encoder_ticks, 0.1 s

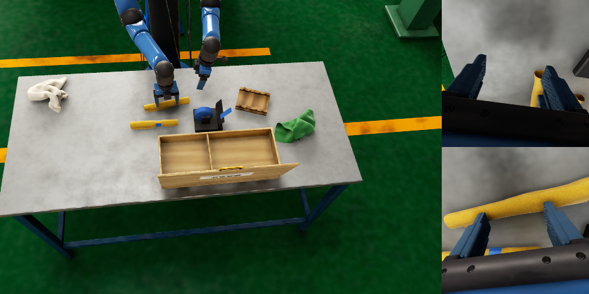R joints -20 20 76 0 -96 18, 527 -49 895, 0 0 -100, -5 100 0, 78. L joints -9 4 104 12 -106 -81, 446 110 933, -1 -20 -98, 100 -7 0, 80. Torso joints 787. Base. Camera 1534 -88 2312, -46 15 -88, 18 98 8
1815,2274,2910,2047,957,2248,78,1943,2090,3229,2188,842,1123,80,787,0,0,2048

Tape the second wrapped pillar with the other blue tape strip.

1817,2274,2908,2049,961,2246,78,1943,2092,3227,2188,839,1124,80,786,0,0,2048
